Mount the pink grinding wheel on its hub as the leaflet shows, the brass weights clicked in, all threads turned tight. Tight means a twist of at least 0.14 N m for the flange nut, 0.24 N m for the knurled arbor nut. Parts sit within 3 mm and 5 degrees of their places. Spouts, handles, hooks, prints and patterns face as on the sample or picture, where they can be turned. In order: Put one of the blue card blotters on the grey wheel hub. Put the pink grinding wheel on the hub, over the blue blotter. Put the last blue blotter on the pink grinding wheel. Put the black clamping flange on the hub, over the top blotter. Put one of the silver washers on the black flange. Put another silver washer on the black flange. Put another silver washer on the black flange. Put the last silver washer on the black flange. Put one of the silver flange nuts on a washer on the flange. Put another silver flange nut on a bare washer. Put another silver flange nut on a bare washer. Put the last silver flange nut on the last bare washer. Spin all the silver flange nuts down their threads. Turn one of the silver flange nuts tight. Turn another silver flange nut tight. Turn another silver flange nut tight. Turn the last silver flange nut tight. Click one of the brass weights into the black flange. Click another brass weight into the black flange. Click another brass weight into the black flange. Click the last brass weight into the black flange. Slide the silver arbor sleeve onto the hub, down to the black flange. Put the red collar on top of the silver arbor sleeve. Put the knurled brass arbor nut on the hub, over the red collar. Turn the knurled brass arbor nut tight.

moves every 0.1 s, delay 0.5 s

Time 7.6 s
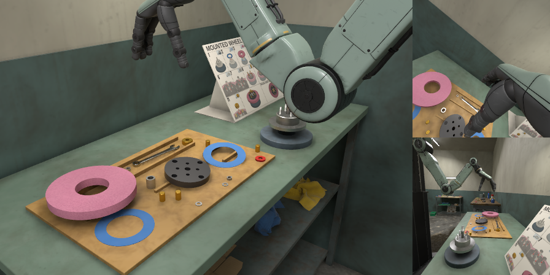C524 R475542454499600501420499560115t519487648i527625649m505626650r484626645e550545401

hold
hold
Ri499500500m500492500r500498500
Ri496500500m500469494r500477500
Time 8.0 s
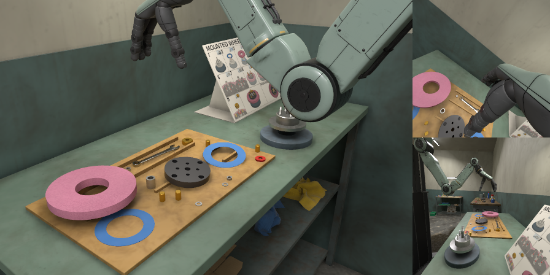C524 R475542455500600500420500560115t519487648i527625649m505626650r484626645e549545402

Ri494500499m501440472r501439484
Ri494500499m502439447r502427449
Rm502462453r502451438
Rr502484453
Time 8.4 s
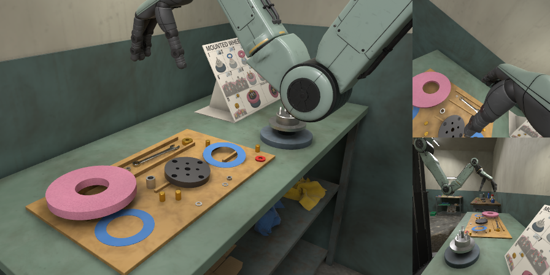C524 R474543456500600500420500560115t519487648i527625649m505626650r484626645e549545402

Rm501497492r501498485
Rm501499493r501500495
Ri500498501
R502500502500498500500t500503501i500490502r500501497
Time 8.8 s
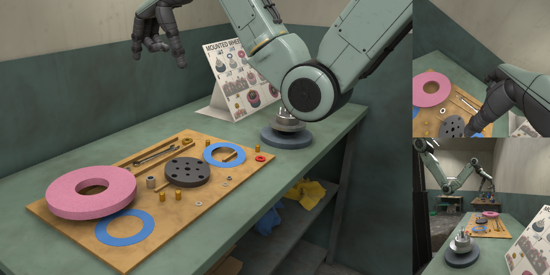C524 R474543455500600500420500560085t519487647i521625648m507558610r485553612e549545402

R505501506501496500500t500507501i500486502
R511509511502492499500t500510501i500486501
R518522516503487498500t500511500i500489500
R522532520503483499500t500510500i500490498
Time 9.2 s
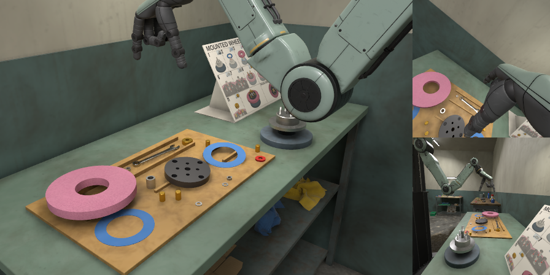C524 R474543455500600500420500560082t520487647i520625648m508552591r487548582e549545402

R523536521503482499500t500510500i500489492
R523538522504483499500t500510500i501490487
R523539522504483500500t500510495i502491483
R522541520504483500500t501511488i502491488
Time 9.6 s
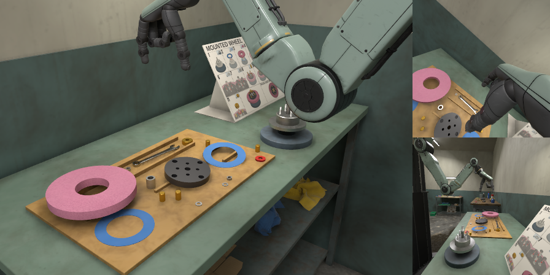C524 R478546459501600502414499552066t520496649i520609650m508552589r487548580e552546403

R522543520504483500500t501510484i501491494
R521546518504485500500t501509485i500496499
R518548517503487500500t501508491i500496500
R514550514503489500500t501509496
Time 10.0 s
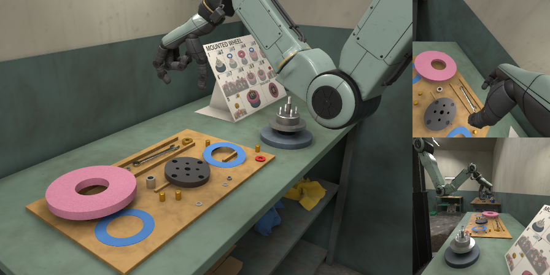C524 R487560468501600507405499530048t520507649i520596642m508552589r487548580e562549403

R511552511503491500500t500502501i501495498r500500499
R509550507502493500500t501511498i503485494m500500497r500500497
R506547504501496500500t500497499i500499500m500501500r500500501
R503537503501498500500t500500499i499504502m500500501r500500501
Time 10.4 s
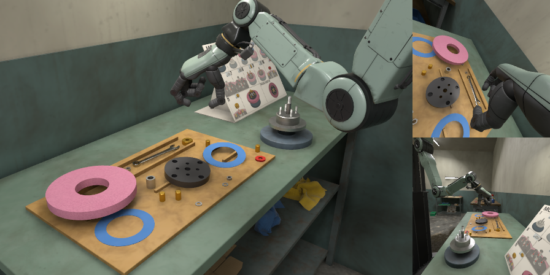C524 R497582477498599513400498502027t521522631i522585631m508552589r487548580e569551403

R501523501t500499499i499505502
R500511500t500502500i499503501
hold
hold
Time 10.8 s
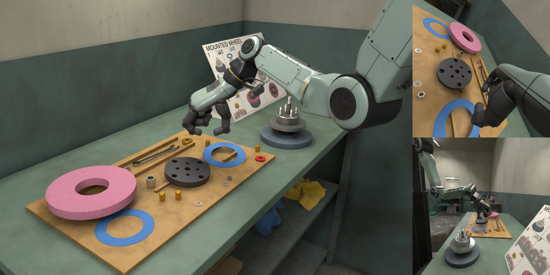C524 R502602482497599515401498490018t522528630i524578629m508552589r487548579e572551405

Ri500501500
hold
hold
hold
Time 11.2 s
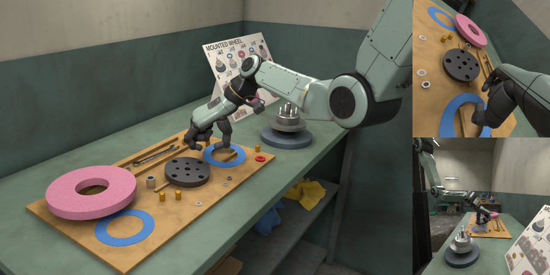C524 R502614482496599516401498488017t522530628i523581630m508552590r487548580e572551405

R499503501
R499507503500500501500
R499510505
R499512505
R499510502
R499506500
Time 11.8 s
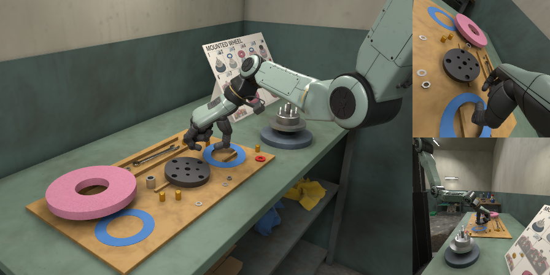C524 R502614482496599516401498488018t522530629i523582630m508552590r487548580e572551405

hold
R500500500
hold
hold
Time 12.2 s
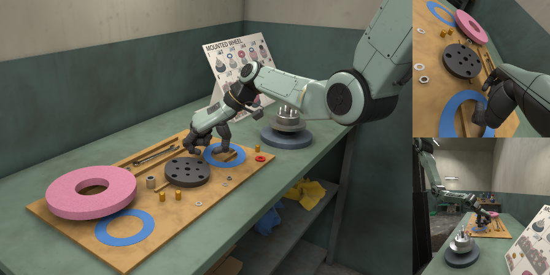C524 R502619484496599516401498488018t522530629i523582630m508552590r487548580e571550407

Rt500503500i500496500
Rt500505500i500495500
hold
Ri500495500
Ri500495500
Rt500501500i500495500
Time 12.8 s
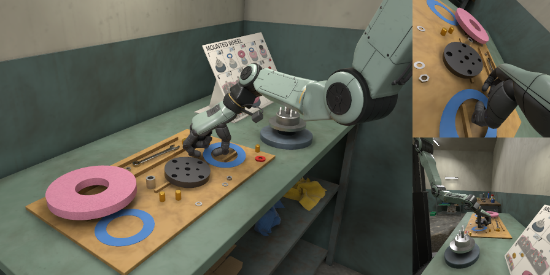C524 R502620484496599516401497488018t522530629i523582630m508552590r487548580e571550407

Rt500502500i500495500
Rt500503500i500495500
Rt500499500i500499500
Rt501501499i501498498m500500499r500500499
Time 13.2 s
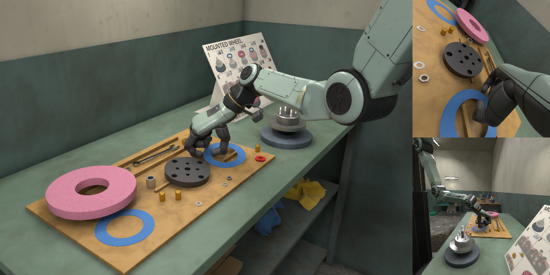C524 R502620484496599516401497488010t522535629i523576631m508552590r487548580e571550407

Rt501503498i501497497m500499496r500500496
hold
Rt500503499i500496499m500500496r500500496
Rm500500496r500500497
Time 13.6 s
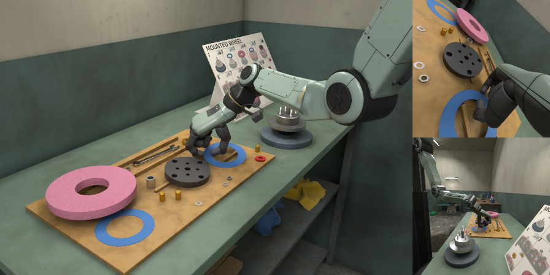C524 R502620484495599516401497488007t522536629i524572631m508552590r487548580e571550407

Rm500500496r500500497
Rm500500496r500500497
Rm500500497r500501497
hold
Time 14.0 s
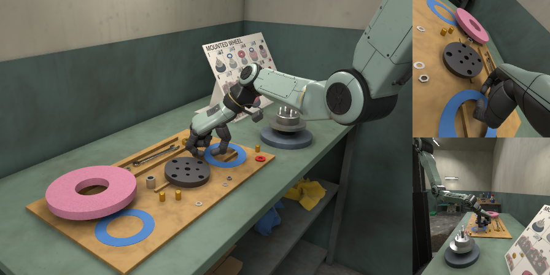C524 R502620484496599516401497488005t523537628i524572630m508551586r487548577e571550407

Rm500501498r500501498
hold
Rm500501498r500501499
R499498500
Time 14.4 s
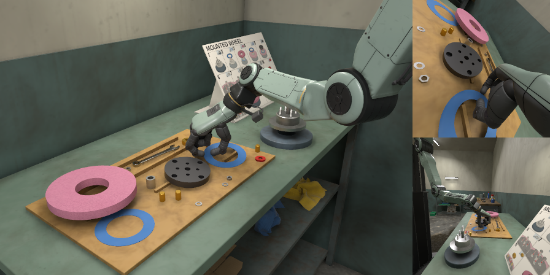C524 R502620484496599516401497488005t523537628i524571631m508552582r487549573e571550407

R499492500
R492485497500503500500
R482478493499507500500
R472478490498511500500
R464484487498515500500
R460490486498517500500
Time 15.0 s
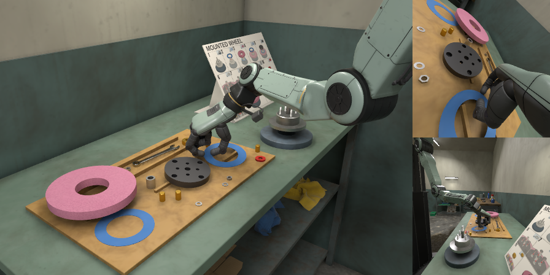C524 R502619484496599516401497488005t523537628i524571631m508553578r487550570e571550407

R459493486498517501500
R460495486498516501500
R460497485498516501500
R460498485498517502500
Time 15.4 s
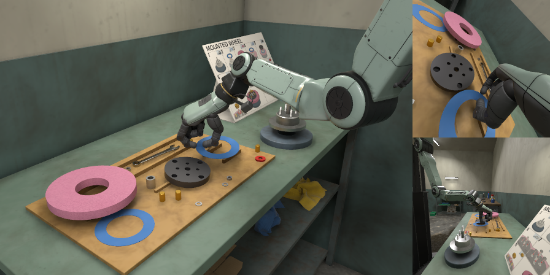C524 R494611482497599515400497498005t523537628i524571631m508553578r487550570e569551404

R460498485498517502500
R460497485499517502500
R460497486499517502500
R460497486498516502500
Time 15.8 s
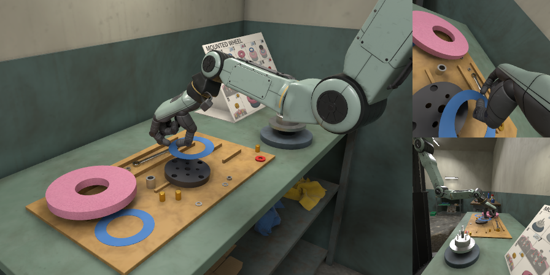C524 R479608476500599512402498521005t523537628i524571631m508553578r487550570e563550401

R460497485498516502500
R460497485499517502500
R460498485499517502500
R462499486499516502500
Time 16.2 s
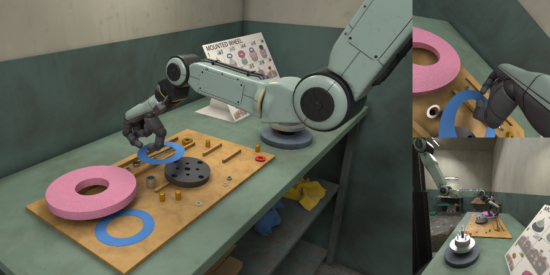C524 R461607469501600508411497546005t523537628i524571631m508553578r487550570e553548399

R466500488499514502500
R472501490499512502500
R480503492499509502500
R489503495500505501500
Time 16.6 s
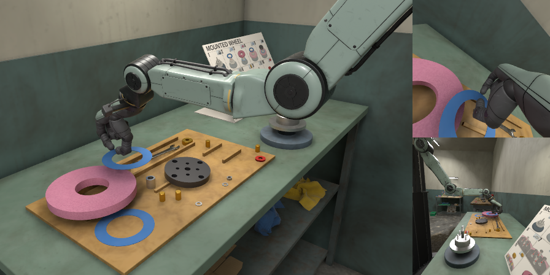C524 R441606462501600505428497569005t523537628i524571631m508553578r487550570e539541398

R496502498
hold
hold
hold
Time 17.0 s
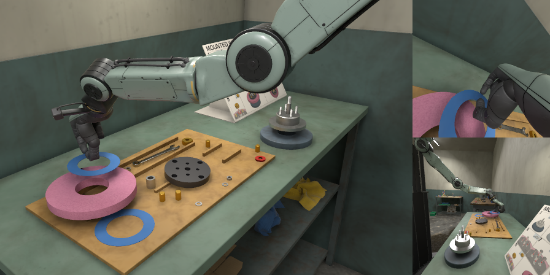C524 R425606456499600504445497584005t523537628i524571631m508553578r487550570e523529398

hold
hold
hold
R500501500
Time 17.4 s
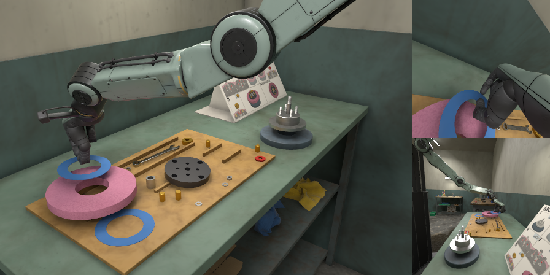C524 R422607455499600504449496586005t523537628i524571631m508553578r487550570e518525398

R500505500e500505500
R500509500e500511500
R500510500e501512500
hold
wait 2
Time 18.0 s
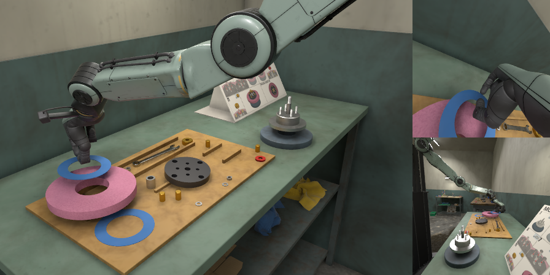C524 R422607455499600504449496586005t523537628i524571631m508553578r487550570e518525398

hold
hold
R499502501500500498500
R499502502501500496500
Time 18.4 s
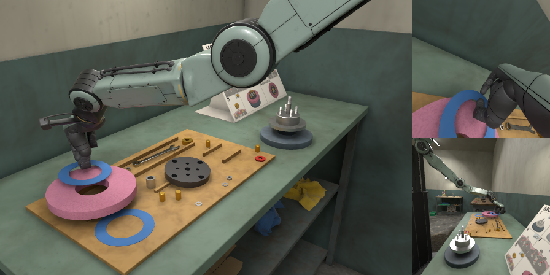C524 R422611455499600504449496586005t523537628i524571631m508553578r487550570e519529398

hold
hold
hold
hold
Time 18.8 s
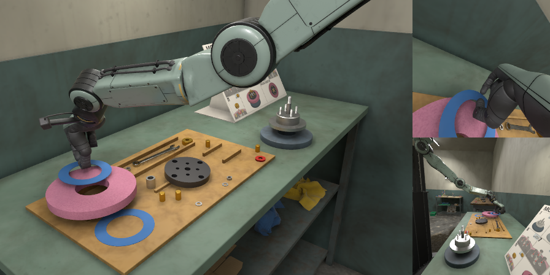C524 R422610455499600504449496586005t523537628i524571631m508553578r487550570e519529398

Rt499502499
Rt499501500i500499500
Rt500499500i500501500
R500500500
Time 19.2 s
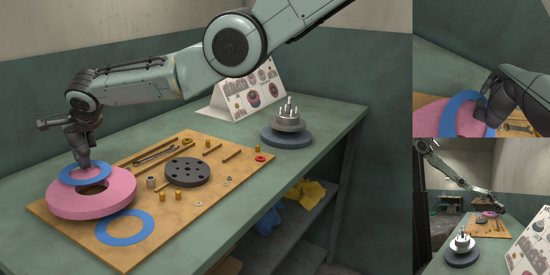C524 R422611455502600505449497586005t523537628i524571631m508553578r487550570e515525399

Rt501498500i500502500
hold
Rt500496500i499503500
Rt500492501i499508500m500500503r500499503
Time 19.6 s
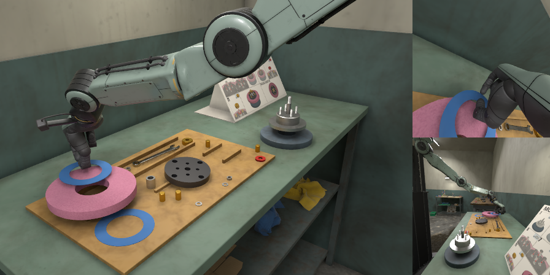C524 R422611455502600505449497586005t522537628i524571631m508553578r487550570e515525399

Rt500489502i499510500m500500507r500499506
Rt499491501m500500507r500499507
Rt499495499m500500507r500499506
Rm500500505r500499504
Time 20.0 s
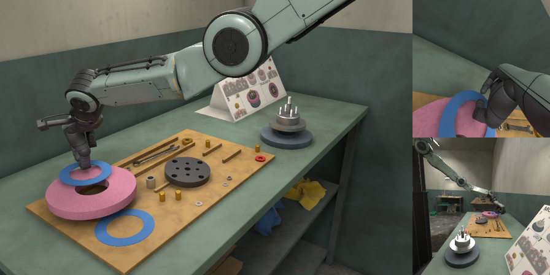C524 R422611455502600505449497586008t523536628i524572631m508553578r487550570e515525399

Rt500501499
Rm500500502
Rt501502500r500500501
Rt501502500
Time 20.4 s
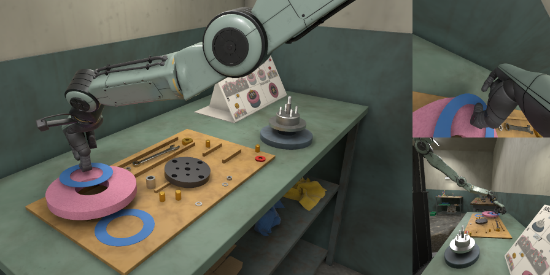C524 R422611455502600505449497586021t523526630i523581631m508553582r487549574e515525399

Rt500503500
hold
hold
Rt500501500
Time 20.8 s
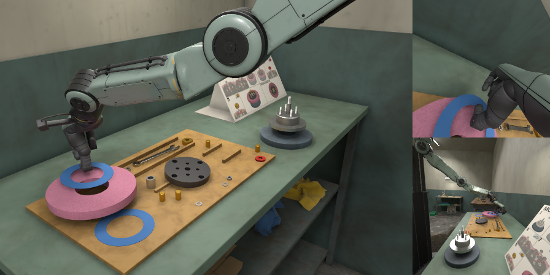C524 R422611455502600505449497586024t522524628i523583631m508553589r487548579e515525399

hold
hold
R500496500
R500491499
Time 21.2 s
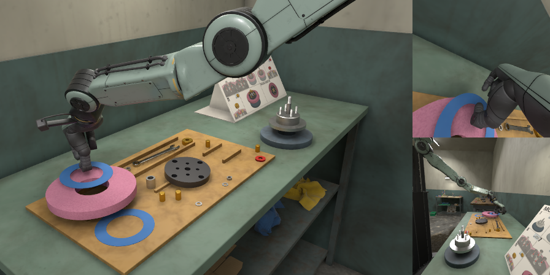C524 R422611455502600505449497586022t522527628i523583631m508553589r487548580e515525399

R503489492
R506488485499500501500
R508489479498500502500
R509490476498500502500
R508494480499500501500
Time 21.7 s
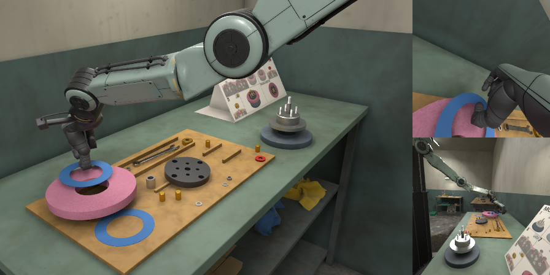C524 R422610455502600504449497586021t522528628i523583631m508553589r487548580e516525399

R505496486499500501500
R502498493
hold
Rt500499500
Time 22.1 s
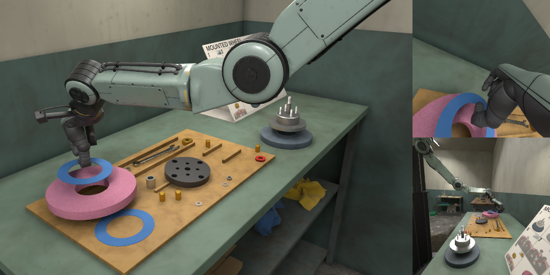C524 R424604448500600503449497586021t522528628i523583631m508553589r487548580e523534394

hold
hold
Rt500498503i499505502m499500503
Rt500483514i499525507m498509517r499501510
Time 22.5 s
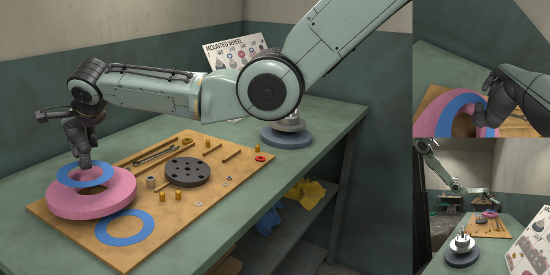C524 R426603443498600502449497586021t522528628i523583631m508553589r487548580e528540390

Rt498461516i501547505m497542543r497517538
Rt496442502i504558495m498582539r496566554
Rt496448486i503542491m499587519r496597533
Rt500467481i504526489r499581507
Rt498483484m500527492r502547487
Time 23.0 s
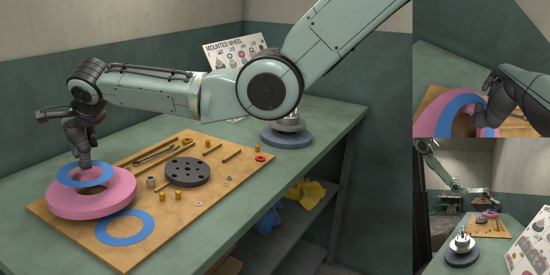C524 R426603443498600502449498586021t522527629i523583631m508553589r487548580e528539391

Rt501489488m500512495r502519490
Rt501497496
Rt502500500m500503498r500504498
hold
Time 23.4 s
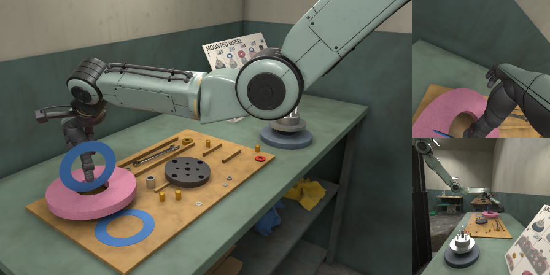C524 R426603443498600502449498586115t519471639i525645632m505627636r482607637e528539391

hold
R501496500
R501491502
R503484507
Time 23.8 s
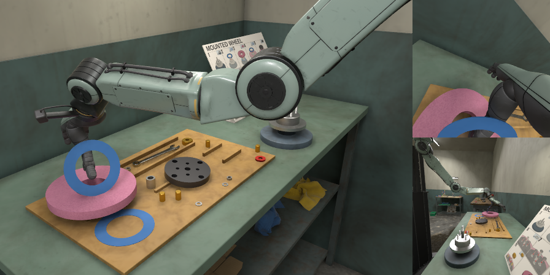C524 R426603443498600502449498586115t518456625i527655626m505654628r484654623e528539391

R505478513
R506477517
R506479517
R505485514
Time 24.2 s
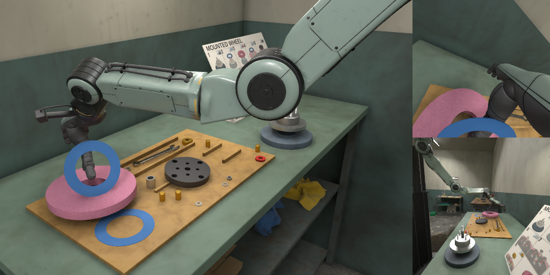C524 R426602443498600502449498586115t519456626i527655626m505656627r484656622e528540390

R502491508
R501495503
hold
hold
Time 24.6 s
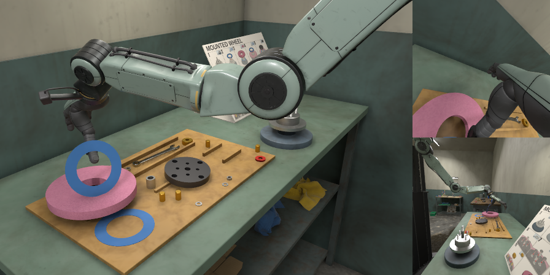C524 R428594448498600502449498586115t519456626i527655626m505656627r484656622e529540393

hold
hold
hold
hold
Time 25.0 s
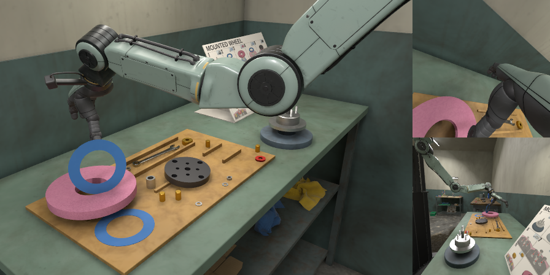C524 R430589452498600502449498586115t519456626i527656626m505656627r484656622e529539394

R500500501t500504503i500496504m500496504r500496504
Rt500507507i500492507m500492507r500493507
Rt500510510i500489510m500490510r500490509
Rt500511509i500489509m500489509r500489509
R500500500t500511508i500489509m500489509r500489509
Rt500509505i500489508m500489508r500489508
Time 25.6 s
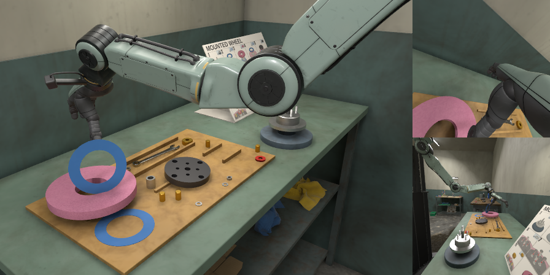C524 R430589452498600502449498586115t519456626i527656626m505656627r484656622e529539394

Ri500489508m500489508r500489508
R500500500t500504502i500489507m500489507r500489507
Rt500503502i500489506m500488505r500489506
Rt500504503i500488504m500488503r500489503
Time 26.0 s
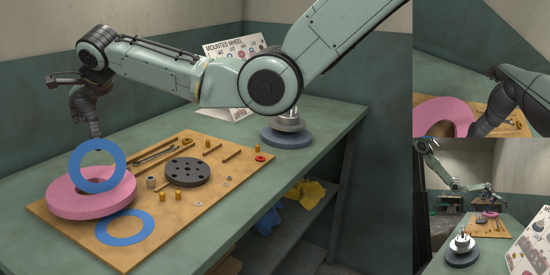C524 R430589452498600502449498586115t519464634i527647634m505648635r484648630e529539395

Rt500506503i500488502m500489501r500489501
Rt500508504i500490500m500489500r500489500
Rt500510505i500491500m500490500r500489500
Rt500510504i500491500m500489500r500489500
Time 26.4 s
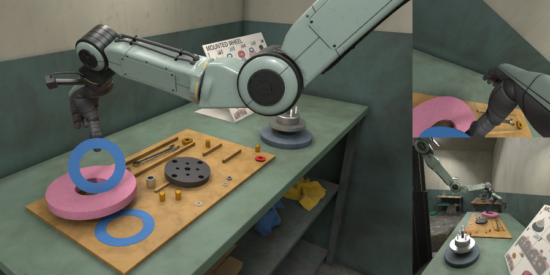C524 R430589452498600502449498586115t519476641i527632646m505632647r484632642e529539395

Rt500510502i500490500m500489500r500489500
Rt500509501i500490500m500489500r500489500
Rt500509500i500490500m500489500r500489500
Rt500509500i500489500m500489500r500489500
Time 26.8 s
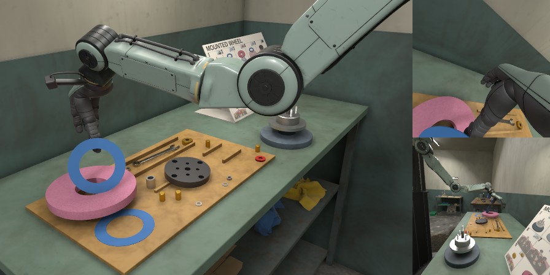C524 R430589452498600502449498586115t519483645i527616650m505617650r484618645e529539395

Rt500510500i500489500m500489500r500489500
Rt500510500i500489500m500489500r500489500
Rt500511500i500489500m500489500r500489500
Rt500511500i500489500m500489500r500489500
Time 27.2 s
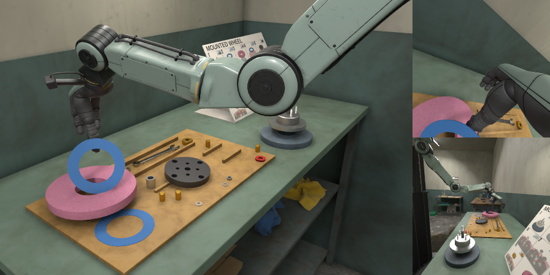C524 R430589452498600502449498586089t519495649i527604650m506603650r484604645e529539395

Rt500511500i500489500m500490500r500490500
Rt500511500i500495500m500495500r500495500
Rt500512500i500496500m500497500r500497500
Rt500512500
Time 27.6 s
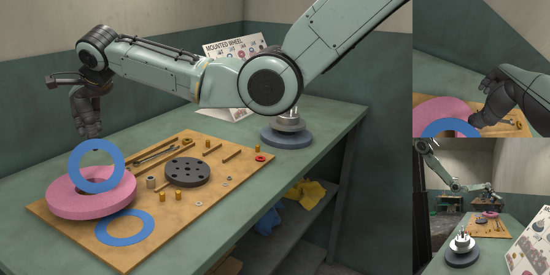C524 R430589452498600502449498586067t519505649i527592650m506591650r484592645e529539395

Rt500512500
Rt500503499i500498499m500499499
Rt500505498i500496499m500498499
Rt500503500i501500500m499500500
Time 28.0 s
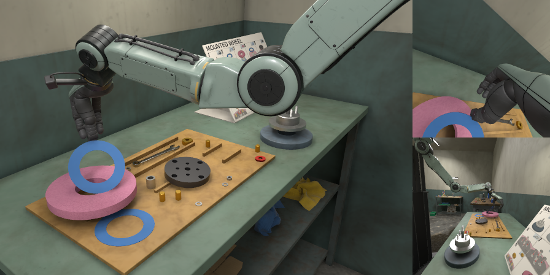C524 R430589452498600502449498586037t519520649i527578650m506577650r484578645e529539395

Rt500503500i500501500
Rt500505500i500499500m500499500
Rt500500501i500501500m501500500
R500500501t500501500
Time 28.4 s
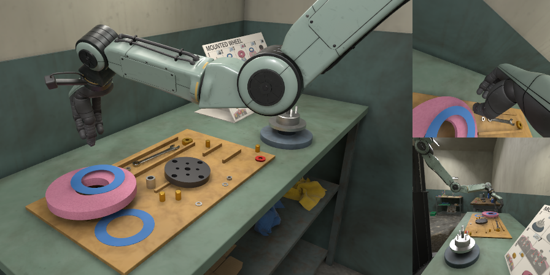C524 R430589452498600502449498586024t519533649i527576650m506576650r484577645e529539395

Rt500499500m500501500
R499501501
Rt500499500
hold
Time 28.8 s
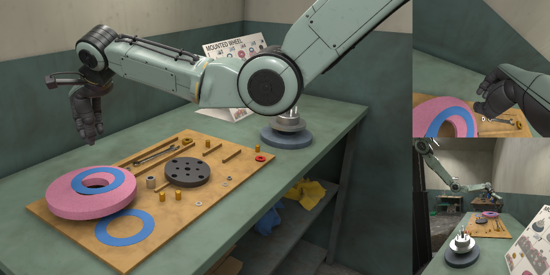C524 R430589452498600502449498586020t520536648i527575649m505576650r484577645e529539395

hold
hold
hold
R500500501
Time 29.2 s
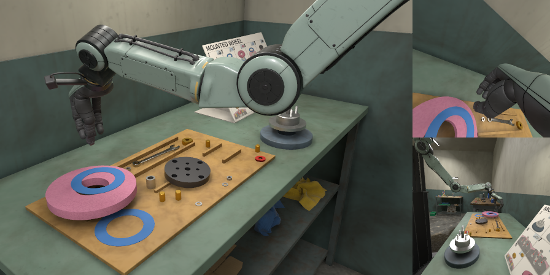C524 R429589453498600502449498586019t520537648i527576649m505576649r484577645e529539395

R499501501
R499502501
R500503501
R500502501
R499502501
R499502501
R499502501
